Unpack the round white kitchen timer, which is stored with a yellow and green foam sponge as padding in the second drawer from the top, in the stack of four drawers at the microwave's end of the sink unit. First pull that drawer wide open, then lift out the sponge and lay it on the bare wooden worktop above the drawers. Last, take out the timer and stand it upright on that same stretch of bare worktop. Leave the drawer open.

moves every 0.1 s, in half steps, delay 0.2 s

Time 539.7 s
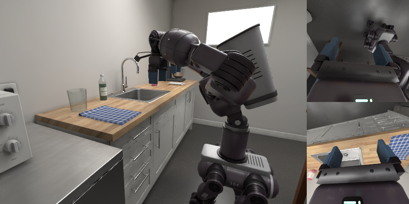C516 R541526528500600500456500410094e561495612 L508530426501600500543500590094e560513364

hold
R502494499 L502494499
R505480497501500502500e495506495 L505482497501500502500e491508495
R507464498e501504490 L507466498e486502492
R507454496501500502500e512490487 L507454496501500502500e485484494
R507448498e520480487 L507446498499500502500e486472498
R502450499e520478487 L502448501e487468501
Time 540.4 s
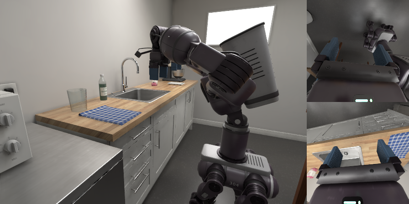C516 R542520527498600500456500410094e561495611 L509525425499600501543499590094e558514363

R498458501500500500500e520478489 L498456501e491464502
R498464499e523476490 L499462502e500462500
R502462499e525472490 L502462501e504456499
R502460501e525470490 L502460501e506452500
R498464501e523472490 L498464501e506452500
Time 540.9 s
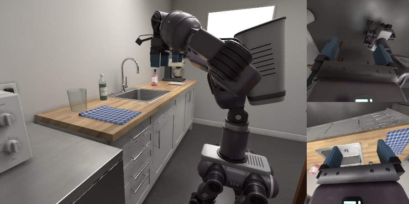C516 R543507527498600501456500410094e567488607 L509512425499600501543500590094e556505363

R495466503e523472490 L496464501e508450500
R498464501e523470490 L498462499e510446501
R498462501e522470489 L500462500e510444501
R498464501499500498500e520472489 L497462503498500499500e510440503
R495466503e517472490 L493462502e509440505
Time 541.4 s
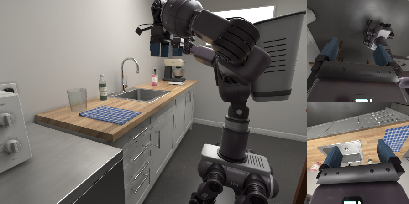C516 R543497527498600501456500410094e574480604 L509501425499600501543499590094e558491363

R495470503e515476492 L494466500e507446504
R495476503499500498500e512482493 L498474501499498498500e510448501
R496486501e508490494 L498484501e508454500
R495498503e501500496 L496498501
Re498506499
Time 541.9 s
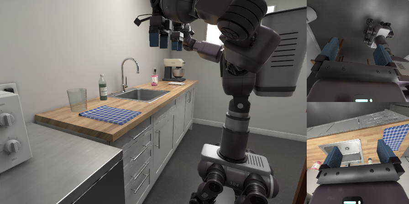C516 R542489528500600499456499410094e578473602 L508492426501600500543500590094e560476364

hold
hold
hold
hold
hold
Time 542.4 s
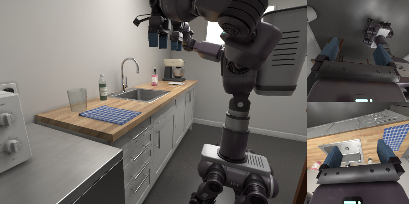C516 R541489528500600500456500410094e578474601 L508493426501600500543500590094e561473364

hold
hold
L502506499499502502460
L500520500499506504460e498518493
L498540501498510508460
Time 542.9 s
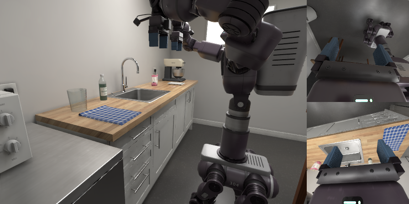C516 R541489528500600500456499410094e578474601 L508493426500600500543500590094e561473364

L498556501497516512500
L498576499494520513500
L498590501493524517460
L497600503493528519466
L497604503493528519500
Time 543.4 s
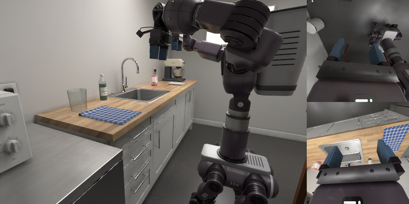C516 R541489528500600499456499410094e578474601 L507508426491600497555507583060e561480361

L497604503493528519500
L499604504493528519500
L499604504492530521500
L497604503492530521500
L497604505495528519500
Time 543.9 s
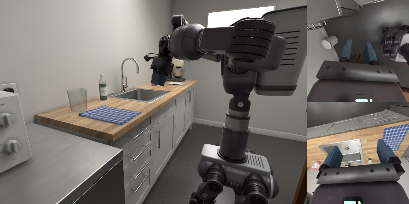C516 R541489528500600499456499410094e578474601 L507537427472596496572524565033e565492356

L497604505495528519500e497500503
L497600505493528519500e491504504
L497598505493526519500e497562495
Re500498500 L494600513493526519500e506612493
L492602521493528519500e508626500
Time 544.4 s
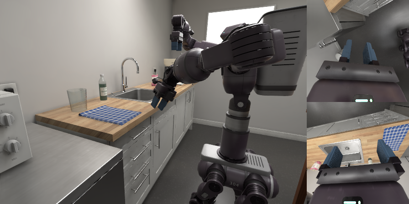C516 R541489528500600499456499410094e578474601 L506567429453588501581543540033e565500355

L490600530493526519500e505620512
L487594542493526519500e505616520
L485592548493524517500
L483590549493524517500
L482590551493524517500
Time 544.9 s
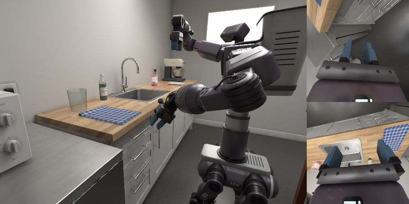C516 R541489528500600499456499410094e578473601 L504591438440580509580557519033e566527357

L484590552493524517500
L485590550495524517500
L483590549495524517500
L483590549494524515500
R500500500 L483588549494524515500
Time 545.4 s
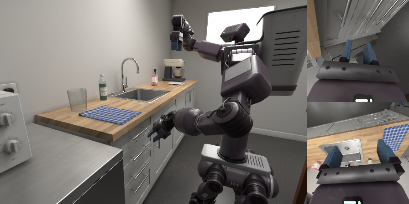C516 R541489528500600500456499410094e578473601 L500616453431570520571570498033e568553369

L483586547494524515500
L484584545494522515500
L485572540494518513500
L490558530497514512500
L493540519498510508500
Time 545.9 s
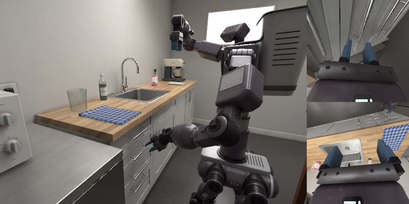C516 R541489528500600500456499410094e578473601 L496639467427561532557579480033e569571384

L497526510499506504500
L497510505
hold
hold
hold
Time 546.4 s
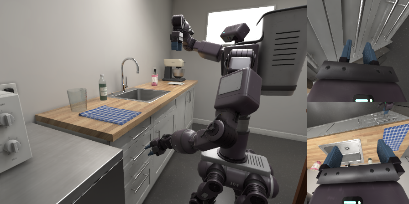C516 R541489528500600500456499410094e578473601 L494647471426557536551582475033e571578392

hold
L493506502
L486512507
L476520512
L468528518
L466532520
L466530520
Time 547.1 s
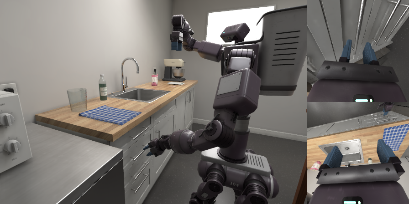C516 R541489528500600500456499410094e578473601 L490650473426557536551582475033e568580397

L471526517
L476520512
L483512508
L491508504
hold
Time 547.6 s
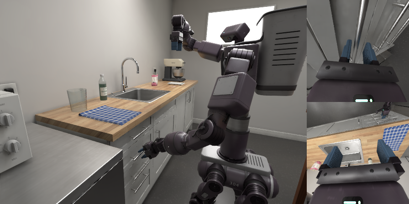C516 R541489528500600500456499410094e578473601 L482657478426557536551582475033e565583407

L498500499
L498500499498500499467
hold
L500500500
hold
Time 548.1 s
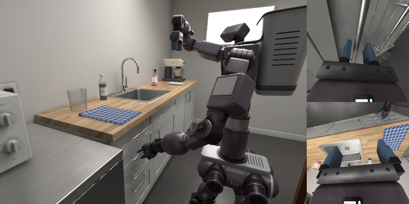C516 R541489528500600500456499410094e578473601 L481658478427557536552582475033e564583408

hold
hold
hold
hold
hold
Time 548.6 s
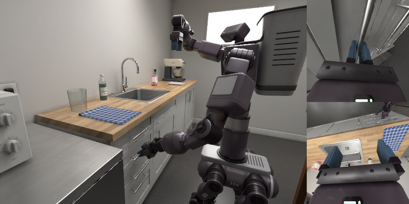C516 R541489528500600499456499410094e578473601 L481657479426557536552582477012e564583408

L510508494
L515508492
L529508485
L546508477498502501500
L567508466
L583508460
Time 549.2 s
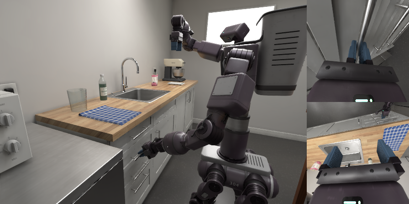C516 R541489528500600499456499410094e578473601 L483657477426556536552583477012e567584406

L586508459497502497500
L586506459494502492500
L593502455493502488500
L597500454
L595498453
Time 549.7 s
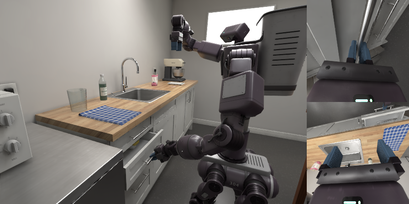C516 R541489528500600499456499410094e578473601 L503657467427559536554581476012e580583394

L592496457
L591494456
L591492456498502499500
L590488458
L583486462498502499500
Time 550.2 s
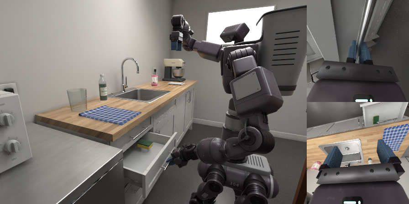C516 R541489528500600500456500410094e578473601 L528657455429561535556579476012e601579382

L568490469
L556494476
L547494480
L535502485498502499500
L521506493
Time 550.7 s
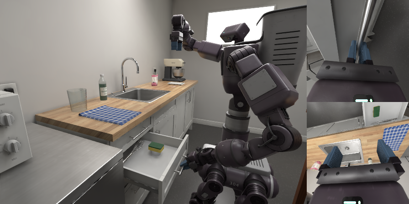C516 R541489528500600500456500410094e578473601 L546657446429561535556579476012e621574377

L511506497
hold
hold
hold
L502490499500500500500
hold
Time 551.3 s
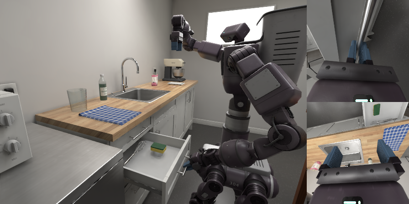C516 R541489528500600499456499410094e578473601 L549656444429561535556579476012e626573378

hold
hold
L504488499
hold
hold
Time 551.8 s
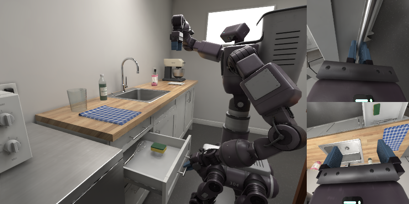C516 R541489528500600500456500410094e578473601 L549656444429561535556579476012e626573377

hold
L502498501500500500518
hold
hold
hold
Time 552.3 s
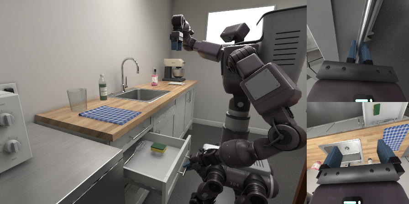C516 R541489528500600500456499410094e578473601 L549656444429561535556579476012e626573378

hold
hold
L502502499
L509502496
L517498492499500498514
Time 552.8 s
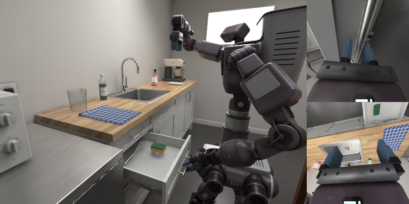C516 R541489528500600499456499410094e578473601 L550656444429561535556579476030e626573377

L523480492501496496500
L522462496505490495500
L512454501509484490500
L499450510512478487500
L490450516514474485500
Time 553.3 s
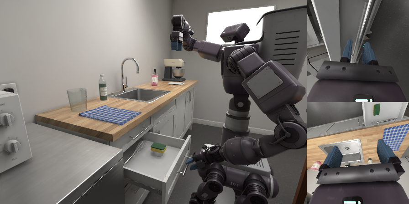C516 R541489528500600500456499410094e578473601 L554651443429563533560578481034e629569374

L486450521517472484500
L484450522517472482500
L484450522517472482500e474502495
L484450522515470483500e477506500
L482452522515470483540e483512508
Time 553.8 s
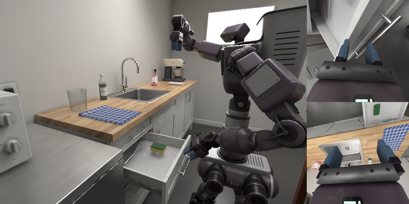C516 R541489528500600500456499410094e578473601 L551636448433570525574566511044e622566370

L478460527517472484540
L473472530517472484540
L465488538515472481540
L459502545515472481540
L454512548517470484528
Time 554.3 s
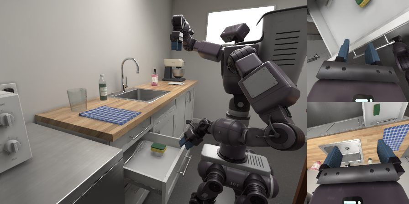C516 R541489528500600500456500410094e578473601 L546627455439577519577551537051e619571373

L453516552517470484500
L451518551515470481500
L451520551515472481500
L451520551517472484500
L453518552517470484500
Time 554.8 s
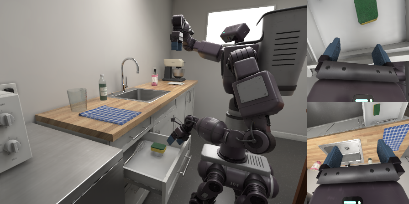C516 R541489528500600500456499410094e578473601 L533631469449584516570531564086e610585390

L455518552515472481500
L455516550515474483500
L457514544514474485500
L465514538512478487500
L474510528508484492500
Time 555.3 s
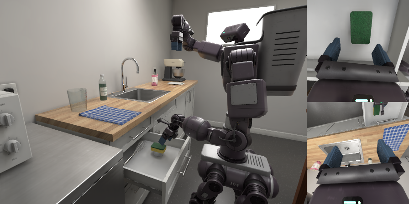C516 R541489528500600500456500410094e578473601 L519636484460590517552507585086e599595415

L485504517505490495500
L494500507
hold
hold
L500502500500500500494
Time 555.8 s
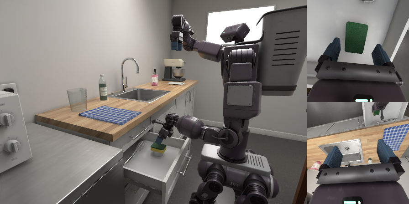C516 R541489528500600500456499410094e578473601 L515637488463591518545501589086e596597421

L496510499
L490520499502500501500
L485534500502498501500
L484546500
L485546502
L487540503
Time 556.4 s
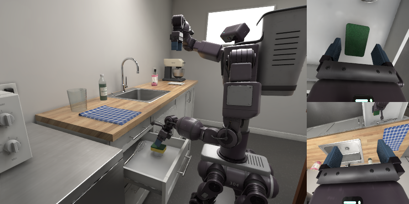C516 R541489528500600500456499410094e578473601 L513642488463591518544500590080e595597422

L491528502
L496518501
L500510500
hold
L500500500
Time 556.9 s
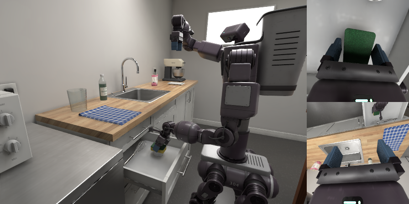C516 R541489528500600500456499410094e578473601 L510652489462591518544500590080e593597425

L500498500502500501493
hold
L500500500
hold
L500500500500500500493
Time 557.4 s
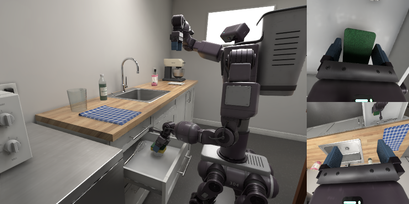C516 R541489528500600500456499410094e578473601 L511652489462591519544499590073e593597424

hold
L500500500500500500493
hold
L500500500500500500493
hold
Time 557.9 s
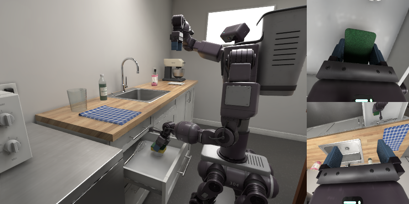C516 R541489528500600500456499410094e578473601 L511652489462591519544500590062e593597424

L500500500500500500493
L500500500500500500504
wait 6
L500492500
L502482501
L502464501
L502450499
L502444499
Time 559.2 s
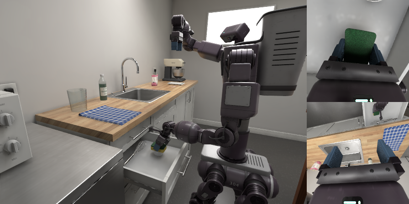C516 R541489528500600500456500410094e578473601 L511650489462591519544499590061e593597424

L502446499
L502460501
L500474500
L500488500
hold
